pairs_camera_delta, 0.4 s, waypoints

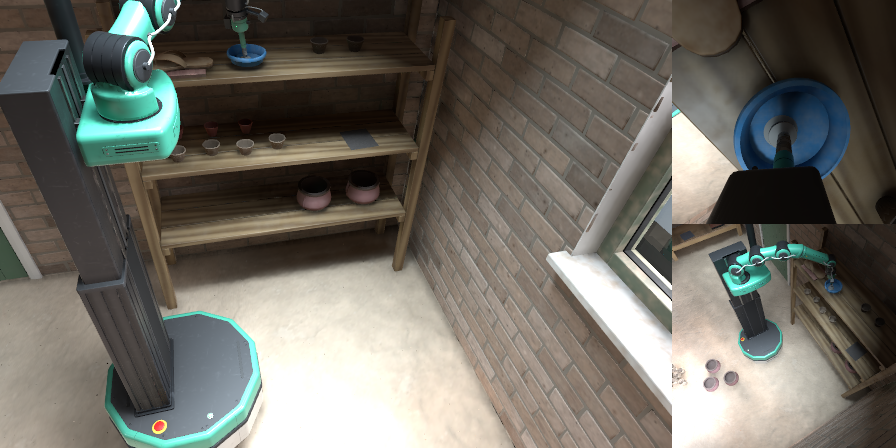R -313 -566 1637, -1 58 82, 22 -80 56, 0. Camera 1847, 5 -74 -67

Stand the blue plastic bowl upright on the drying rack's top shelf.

position x=+2 y=-1 z=+2 rotation rx=-0.2 ry=+0.7 rz=-0.1
